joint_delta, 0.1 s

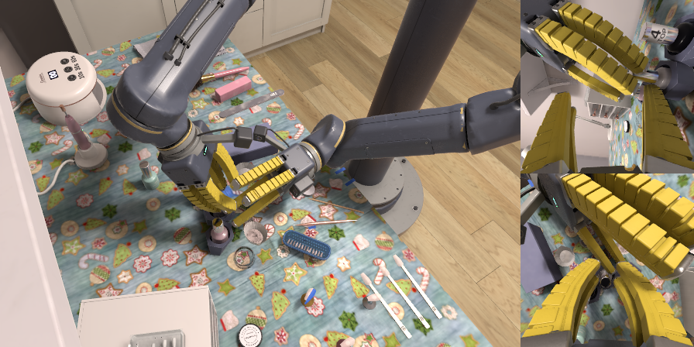R joints 66 0 -40 19 94 -108 -75, 737 -77 73, -21 34 -92, 86 51 0, 25. L joints 59 9 -110 69 -20 -77 73, 758 -43 98, 97 -23 2, -4 -26 -97, 105. Camera 976 173 646, -45 -33 -83, -61 79 2

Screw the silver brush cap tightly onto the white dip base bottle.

R510491498469493513479483 L497497494492502503493503
